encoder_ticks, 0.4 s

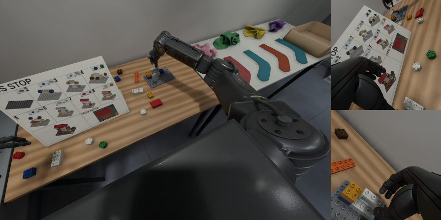R joints 64 35 -60 70 49 -62 28, 683 -237 104, 0 0 -100, 100 5 0, 24, tips 13 21 105, 20 57 106, 5 57 106, -8 33 56, -18 32 50. L joints 127 110 -117 126 99 -69 -23, 359 373 192, 0 -1 -100, -76 64 0, 81, tips 13 10 103, 18 -89 104, 3 -90 105, -11 -90 102, -24 -88 86. Torso joints 666. Base. Camera 112 -29 559, 45 -23 -86, -45 -90 0
2780,2451,1367,2844,2605,1341,2366,24,13,21,105,20,57,106,5,57,106,-8,33,56,-18,32,50,3489,3303,712,3485,3171,1268,1789,81,13,10,103,18,-89,104,3,-90,105,-11,-90,102,-24,-88,86,666,0,0,2048

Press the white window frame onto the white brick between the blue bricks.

2773,2452,1365,2844,2603,1348,2368,24,13,21,104,20,57,106,5,57,105,-8,33,56,-18,32,50,3489,3303,711,3485,3171,1269,1789,81,13,10,103,18,-89,104,3,-90,105,-11,-90,102,-24,-88,86,666,0,0,2048
